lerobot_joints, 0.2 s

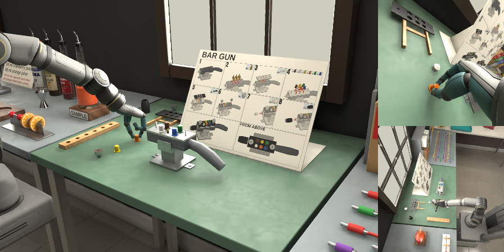R joints 26 9 18 116 -47 33 71, 487 -123 802, 0 0 -100, 71 -71 0, 4, tips 13 26 105, 13 49 105, 6 37 61. Torso joints 365. Base. Camera -295 -983 1284, 72 59 -37, 62 -78 -5
{"j1.pos": 25.9, "j2.pos": 9.3, "j3.pos": 17.5, "j4.pos": 116.0, "j5.pos": -47.4, "j6.pos": 32.6, "j7.pos": 71.3, "grip.pos": 5, "thumb_x.pos": 12.7, "thumb_y.pos": 26.1, "thumb_z.pos": 104.5, "index_x.pos": 13.3, "index_y.pos": 48.6, "index_z.pos": 105.5, "middle_x.pos": 5.7, "middle_y.pos": 37.1, "middle_z.pos": 60.7, "t1.pos": 365.5, "forward.pos": 0.0, "left.pos": 0.0, "turn_left.pos": 0.0}

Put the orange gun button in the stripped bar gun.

{"j1.pos": 27.6, "j2.pos": 7.4, "j3.pos": 17.9, "j4.pos": 114.6, "j5.pos": -42.7, "j6.pos": 33.9, "j7.pos": 65.4, "grip.pos": 0, "thumb_x.pos": 13.5, "thumb_y.pos": 33.8, "thumb_z.pos": 102.6, "index_x.pos": 14.1, "index_y.pos": 42.6, "index_z.pos": 103.5, "middle_x.pos": 5.7, "middle_y.pos": 37.1, "middle_z.pos": 57.7, "t1.pos": 365.5, "forward.pos": 0.0, "left.pos": 0.2, "turn_left.pos": 0.0}
